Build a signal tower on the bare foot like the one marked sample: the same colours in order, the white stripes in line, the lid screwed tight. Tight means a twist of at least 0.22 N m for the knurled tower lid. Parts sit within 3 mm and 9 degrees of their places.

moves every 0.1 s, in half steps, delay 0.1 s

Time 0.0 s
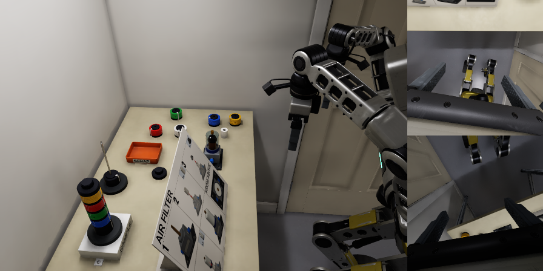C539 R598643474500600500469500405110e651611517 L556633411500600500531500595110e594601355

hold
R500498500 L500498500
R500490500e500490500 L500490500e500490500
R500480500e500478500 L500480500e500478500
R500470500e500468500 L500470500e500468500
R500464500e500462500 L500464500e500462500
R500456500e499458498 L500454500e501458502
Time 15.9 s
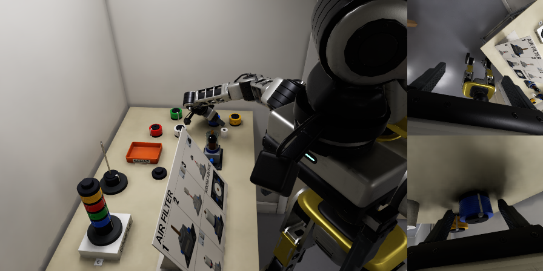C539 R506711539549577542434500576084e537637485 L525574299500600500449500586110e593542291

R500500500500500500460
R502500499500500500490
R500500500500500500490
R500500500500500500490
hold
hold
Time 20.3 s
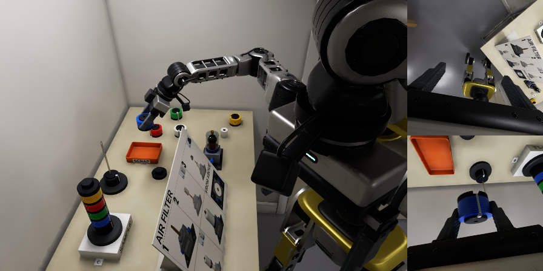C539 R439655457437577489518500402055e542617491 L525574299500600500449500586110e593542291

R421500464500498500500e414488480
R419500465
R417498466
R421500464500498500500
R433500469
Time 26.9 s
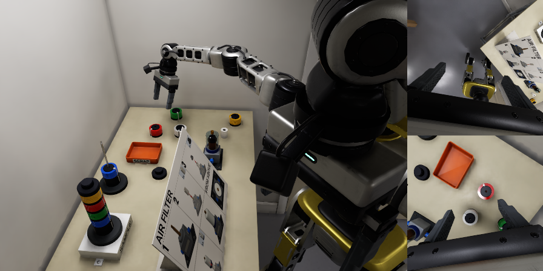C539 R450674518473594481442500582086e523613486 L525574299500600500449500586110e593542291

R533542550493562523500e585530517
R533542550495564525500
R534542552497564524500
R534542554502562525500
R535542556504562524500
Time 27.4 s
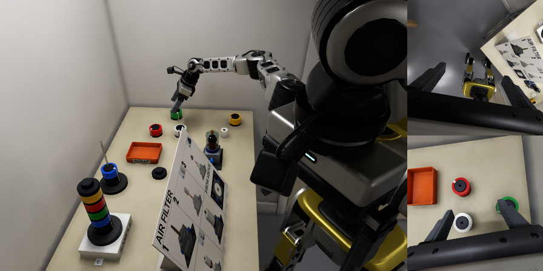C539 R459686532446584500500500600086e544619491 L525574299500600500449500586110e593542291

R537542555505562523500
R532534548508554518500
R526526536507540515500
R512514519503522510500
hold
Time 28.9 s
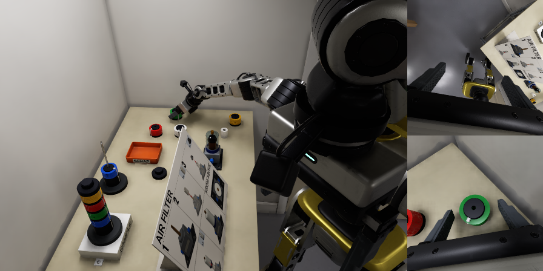C539 R458708552439570537552500586086e535638484 L525574299500600500449500586110e593542291

R493508504e475514487
Re489506493
R500502500
hold
hold
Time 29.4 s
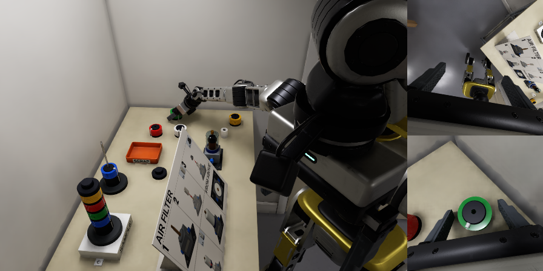C539 R456711553439571537552500586086e530642480 L525574299500600500449500586110e593542291

R500500500500500500460
R500500500500500500460
R500500500500500500460
R500500500500500500490
R500500500500500500490
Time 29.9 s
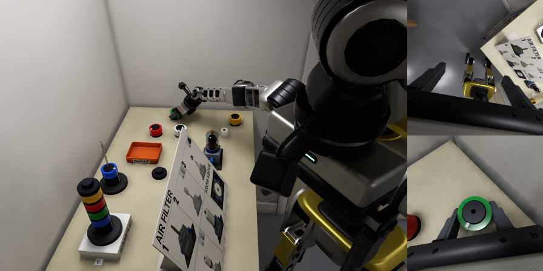C539 R456711553440571537552500586055e530642480 L525574299500600500449500586110e593542291

R500500500500500500490
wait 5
R497480499
R496458493500498500500
R490442476500492500500e552458531
R482436457498484501500e549454528
R471440438498478501500e541452523
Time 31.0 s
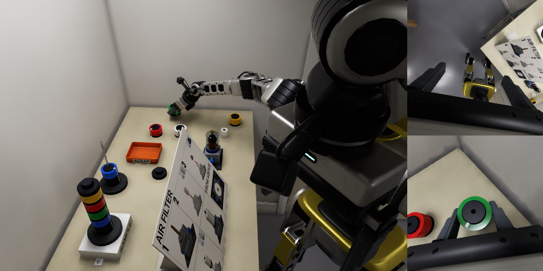C539 R454701549438571534548500588055e537636485 L525574299500600500449500586110e593542291

R463446419500474500500e531458517
R461448412500470500500e525468511
R461448412500468500500e517476507
R459448412498468501500e508476506
R458448410498468501500e501480504
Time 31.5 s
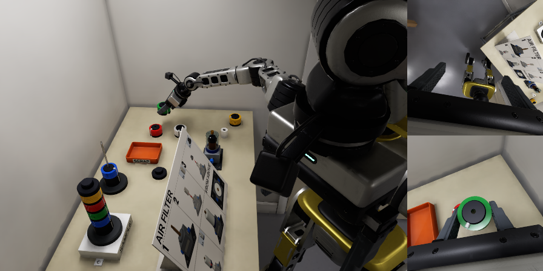C539 R445686527432571517524500597055e545625490 L525574299500600500449500586110e593542291

R460448408500468500500e499484503
R460448410500470500500e492490501
R461448412500470500500
R461448412498468501500
R463450411498468501500
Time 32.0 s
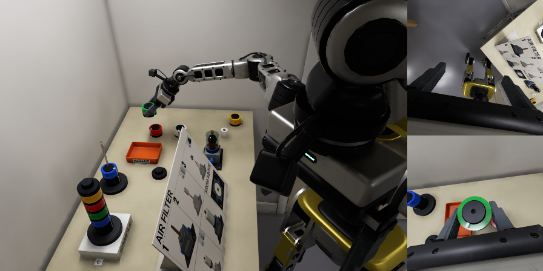C539 R434672502430571496494500600055e543621490 L525574299500600500449500586110e593542291

R463450411500470500500
R465450410500470500500
R465450412500470500500e462494493
R470456426500474500500e466498492
R476466445498480501500
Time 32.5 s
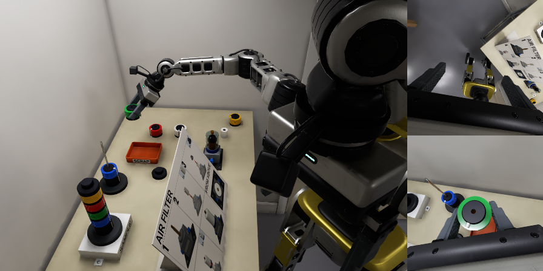C539 R424658478434571476466500594055e534618489 L525574299500600500449500586110e593542291

R486482471498488501500
R497494490
hold
hold
hold
hold
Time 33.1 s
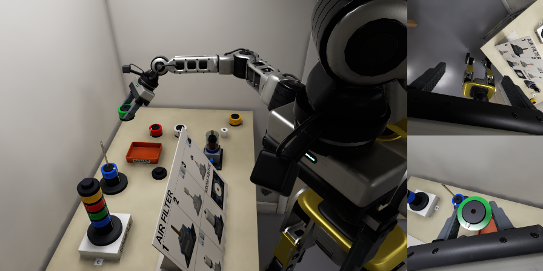C539 R422655472436571471459500591055e530617488 L525574299500600500449500586110e593542291

R488500481
R476502459
R465502438
R460500427
R456500422
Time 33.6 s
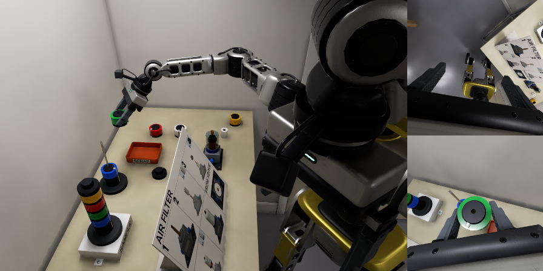C539 R417655464436571471459501591055e525615487 L525574299500600500449500586110e593542291

R456500424
R464502434
R473502448
R481502466
R486504477
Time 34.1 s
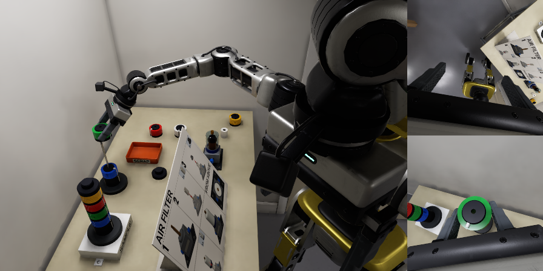C539 R407656444436571471459500591055e512610481 L525574299500600500449500586110e593542291

R492510488
R498516494
R500518500
R500516500
R500516500
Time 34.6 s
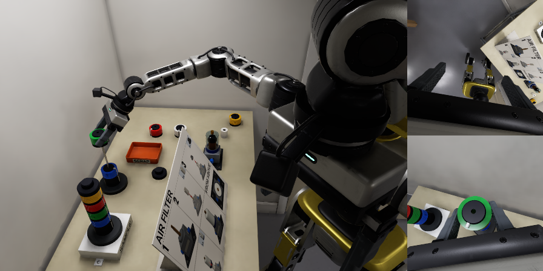C539 R405659442436571471459500591055e509610479 L525574299500600500449500586110e593542291

R500514500
R500508500
hold
hold
R500516500
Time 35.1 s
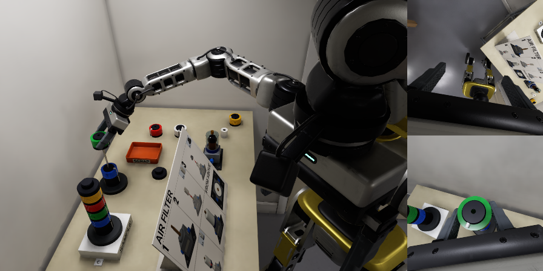C539 R405662442436571471459500591055e508610479 L525574299500600500449500586110e593542291

R500536500
R500554500
R500564500
R500570500
R500568500
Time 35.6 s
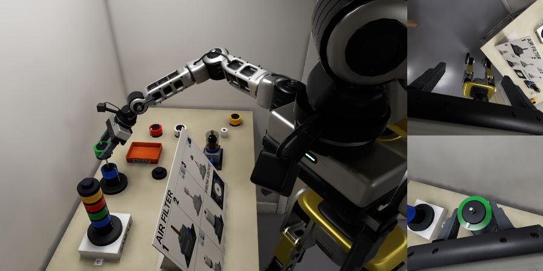C539 R405675442436571471459501591055e506610477 L525574299500600500449500586110e593542291

R500556500
R500544500e481502487
R500532500e486498488
R500522500
R500516500
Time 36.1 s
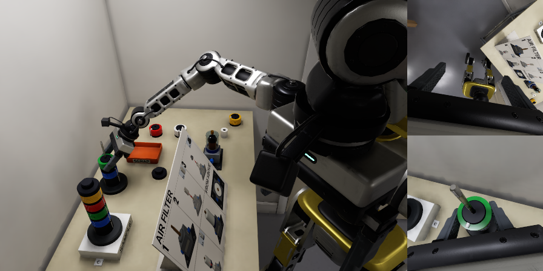C539 R405687442435571471459500591055e501611473 L525574299500600500449500586110e593542291

R501512502
R500506500
R500504500
hold
hold
R500504500500500500531
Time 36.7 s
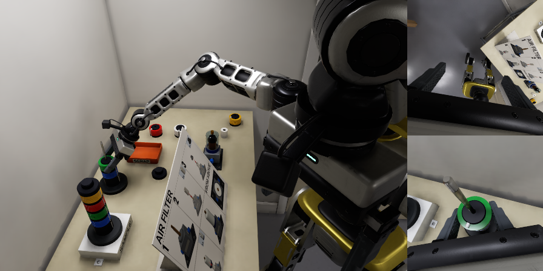C539 R405689442435571471459500591055e500612472 L525574299500600500449500586110e593542291

R503500501
R516490505
R534478514
R547468523500502500500
R555464528499504498500
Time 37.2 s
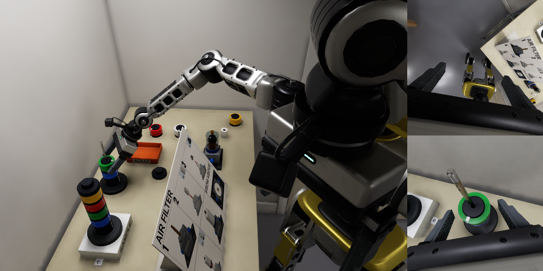C539 R409687444435571471459500591086e504611475 L525574299500600500449500586110e593542291

R552470538501512497500
R548480550503520495500
R541494560501532491500
R532504572503544489500
R526514582502552487500
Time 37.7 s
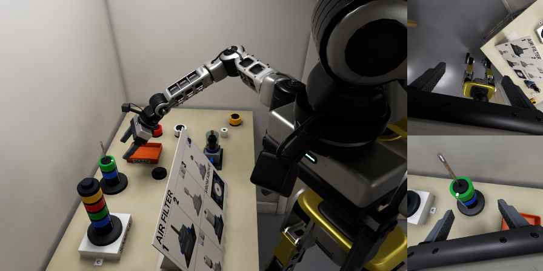C539 R422681456434574483475500597086e521612486 L525574299500600500449500586110e593542291

R524520589500558485500
R525524591499562484500
R525524591497562484500
R526524588496560487500
R528524588493562485500
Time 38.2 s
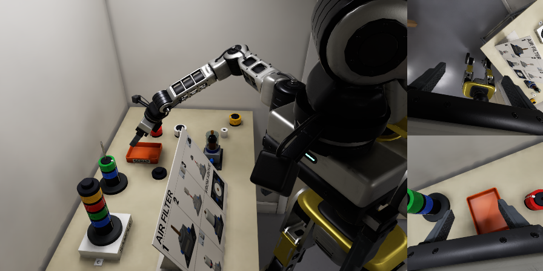C539 R429686480445582516529500596086e523612487 L525574299500600500449500586110e593542291

R528524586493562485500
R527524584492560488500
R529522583490560489500
R528522581488560489500
R522518567489550493500
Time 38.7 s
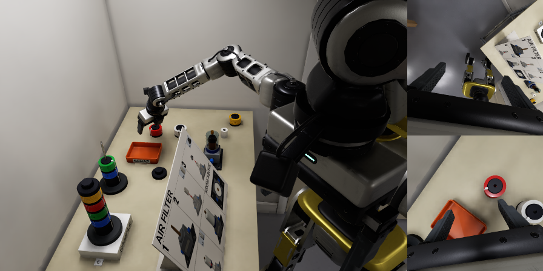C539 R437692504472590534577500564086e517611484 L525574299500600500449500586110e593542291

R516512549492538496500
R511506528497522497500
hold
hold
hold
